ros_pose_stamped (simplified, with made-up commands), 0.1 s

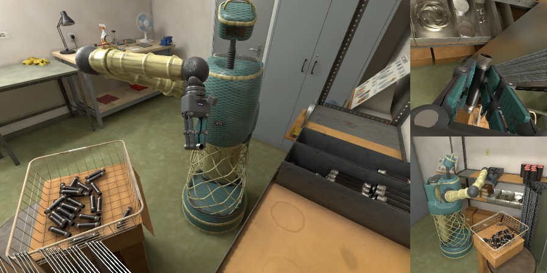R 662 2 1201, 59 21 -78, 62 -73 27, 21. Base. Camera 1150 143 1587, -79 -18 -58, -26 96 6
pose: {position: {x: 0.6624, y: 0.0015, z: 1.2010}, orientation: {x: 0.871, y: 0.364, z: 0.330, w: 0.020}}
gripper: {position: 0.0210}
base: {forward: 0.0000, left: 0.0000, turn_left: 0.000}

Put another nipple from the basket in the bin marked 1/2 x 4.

pose: {position: {x: 0.6670, y: 0.0500, z: 1.2218}, orientation: {x: 0.857, y: 0.391, z: 0.336, w: 0.002}}
gripper: {position: 0.0000}
base: {forward: -0.0001, left: 0.0000, turn_left: 0.000}
